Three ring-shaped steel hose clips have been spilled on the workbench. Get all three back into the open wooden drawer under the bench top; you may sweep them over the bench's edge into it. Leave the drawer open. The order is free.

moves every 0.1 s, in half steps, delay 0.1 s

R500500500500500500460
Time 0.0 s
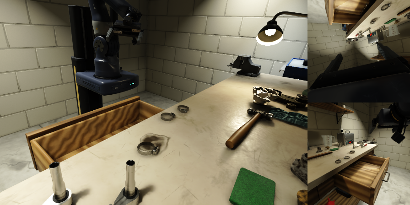C523 R471514430493540409600505494110e417439515

R500502497502502499460
R501504492502504496460
R504506480502508490460
R506510471502516485460
R510518460506522479460
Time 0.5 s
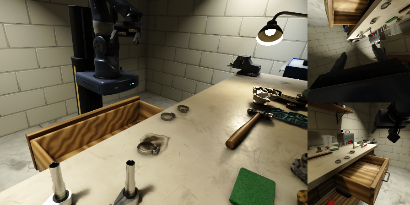C523 R471515428490542410599500489075e420438514

R512522447508528472460
R513526439508534467464
R514528434508538464500
R516530433508538461500
R519530430508538461500
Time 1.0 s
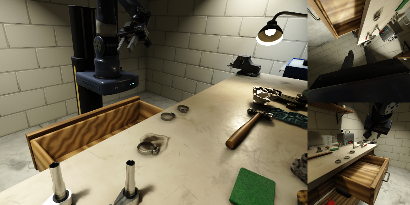C523 R475522412478553418587473459030e438436503

R517530432508540461500
R519530430510540460500
R517530432508538461500
R519530433508538461500
R520530432508538461500
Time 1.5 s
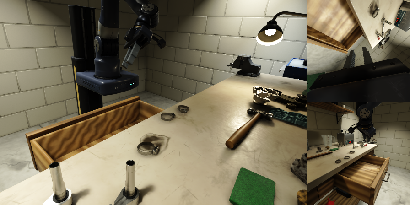C523 R480531393472569433551451429026e453439486

R520528432508538461500
R522528433508538461500
R522528433508540461500
R522530433508540461500
R522530431508538461500
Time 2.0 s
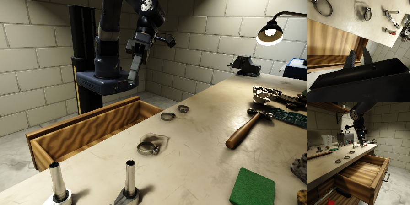C523 R487539374478583449501448415026e461447468

R523528432508538461500
R523526432508538461500
R523526432508538461500
R523528432508538461500
R526526432508538461500
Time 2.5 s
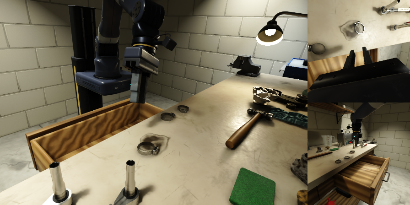C523 R493547355495592462452464420026e464459449

R525526431508540461500
R523524435507536462500
R521520442507532465500
R516514454505526472500
R512510465503520479500
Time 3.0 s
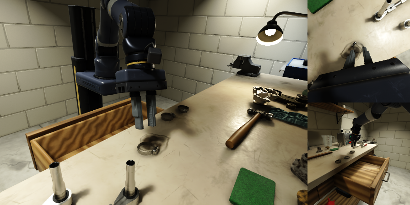C523 R500554337515593467420492440026e464476434

R507506478502514487500
R504502489500506494500
R502500496500502497500
hold
hold
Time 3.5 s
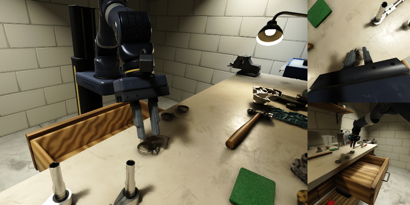C523 R502555332520592468415500448026e463483429

hold
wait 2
R498496504
hold
R498496504
hold
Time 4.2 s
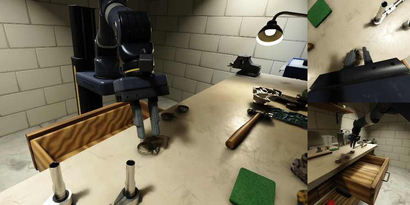C523 R502555332520592468415500447026e463482429

hold
hold
R503502497497500500500
R508508491496500498500
R515520484497500497500
R518530479497500497500
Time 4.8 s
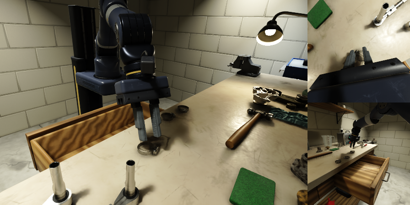C523 R503557331521592466415500447026e464483429

R518534479496500498500
R515534481496500498500
R508528493
R497520505
R486508523
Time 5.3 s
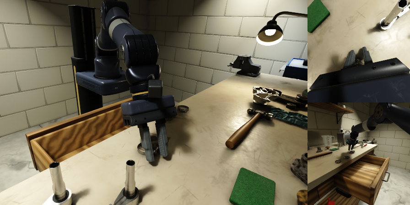C523 R507566326522591464415500447026e466493425

R476500537500500500500
R468496552503500503500
R460498564505500503500
R455498571505500503500
R454498572505500503500
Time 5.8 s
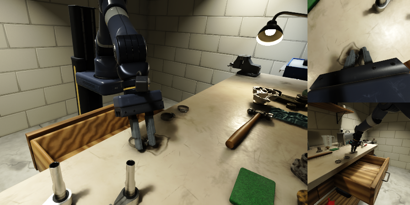C523 R499566339521592466415500448026e463480431

R455498573505500503500
R455498571505500503500
R460498561505500503500
R470500548
R481500533
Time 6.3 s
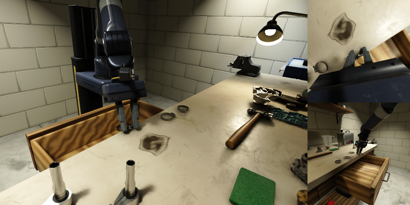C523 R488566357518594470415500448026e457465441

R487500522501500502500
R494498511
hold
hold
hold
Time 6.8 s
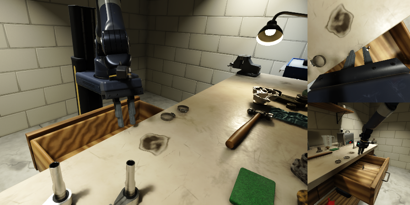C523 R485567361518594470415500448026e456462443

hold
R498500501
R499500498
hold
hold
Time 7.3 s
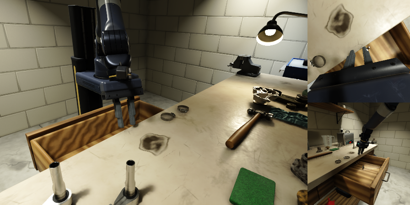C523 R485567361518594471415500448026e456462443

hold
R505494503
R514488507
R528480510500498500500
R543476513
R560474517500496500500
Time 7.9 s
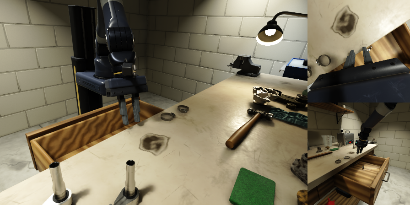C523 R490564362518594471415500447026e457461444

R574474523499496498500
R583480526499496498500
R586486526500494500500
R578494522
R565496520499496498500
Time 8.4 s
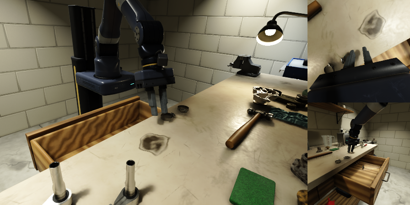C523 R511559368519594471418500443026e465461449

R547496515
R533496511
R519498507502498499500
R507500505
hold
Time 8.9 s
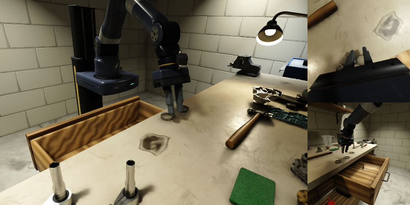C523 R522559370520594472419500442026e471462450

hold
R502506499
R503514497
R505522493
R505524493
R503526497
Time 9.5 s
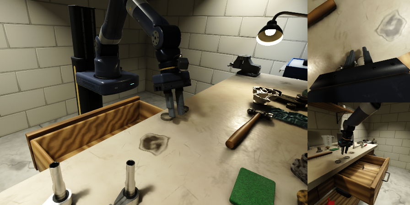C523 R523562370520594472419500442026e472465448

R498522504
R486514520
R473506536
R461500550501500502500
R456498559503500503500
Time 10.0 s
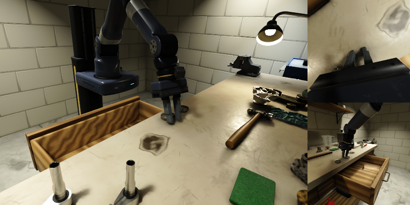C523 R520567373520594472419500442026e472464448

R458498558
R461498553503500500500
R470500539
R481500524501500502500
R491498511
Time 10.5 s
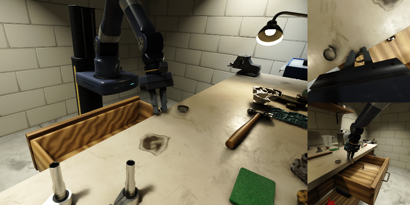C523 R510567387520594474419501442026e467456456

R495498504501500502500
hold
hold
hold
hold
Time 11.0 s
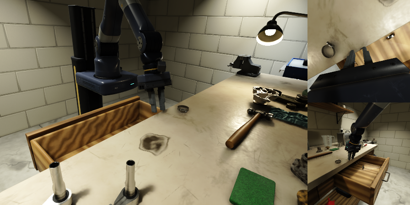C523 R509567388519595474419500442026e466455457

R503494503500498500500
R508488503500494500500
R517480504500488500500
R524476506499482498500
R533474508499476498500
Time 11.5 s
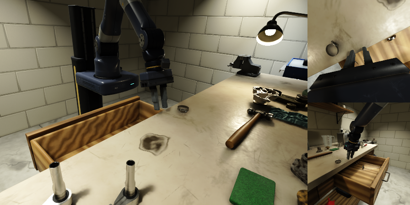C523 R512564389520595475423500436026e466454458

R542474509499470498500
R549482510500466500500
R553488512500464500500
R554494514499462498500
R552498513500462497500
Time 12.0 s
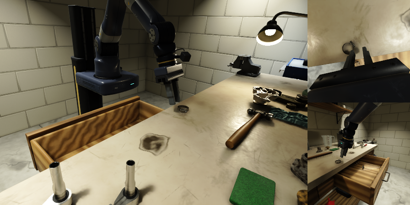C523 R525559392527595482446500416026e469455459

R550498512500464497500
R549498513499464498500
R543498513500468500500
R538498510500474500500
R528498508499480498500
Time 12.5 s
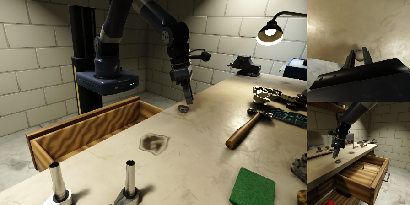C523 R538559395532594492476500403026e475459456

R518498505499486498500
R508498503502492499500
R504498502502496499500
hold
hold
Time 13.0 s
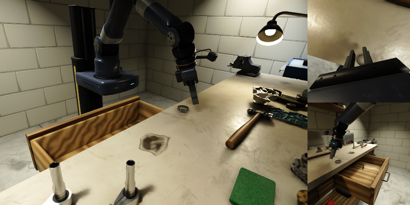C523 R542559396534594495485500401026e477462455

R503502500
R508508501
R513516499
R513522499
R507526499
R500524500
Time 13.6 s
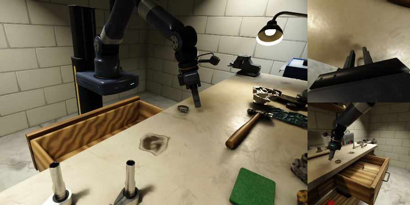C523 R545563395534594495485500401026e479464454

R484516503
R466508506
R446500508498500501500
R434500510500500503500
R425498512
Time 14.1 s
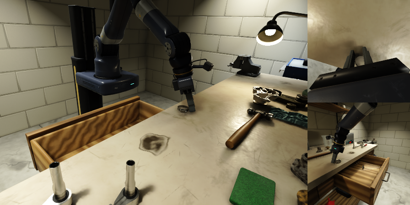C523 R539567396534594495485500401026e477463453

R425498512500500503500
R434498510
R448500508
R464500505501500502500
R477500504
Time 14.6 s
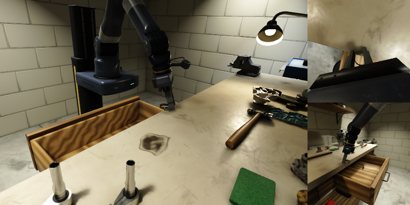C523 R521567399532595495485500401026e468457456

R489498502
hold
hold
hold
hold
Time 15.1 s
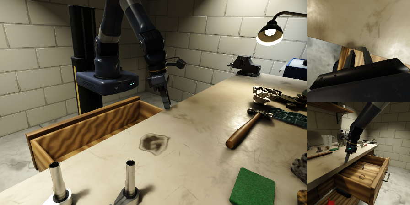C523 R518567399532595495485500401026e467456456

hold
hold
R497492503500500500540
R494484505500500500540
R489470509500500500540
R485456513500500500540
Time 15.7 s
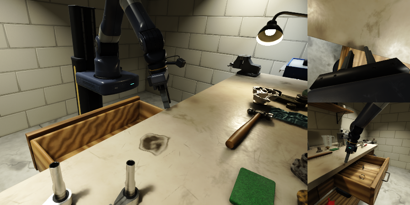C523 R518565400531595495485500401040e466455457

R481442514500500500540
R479436516500500500540
R480440517500500500540
R483450514500500500534
R488466508
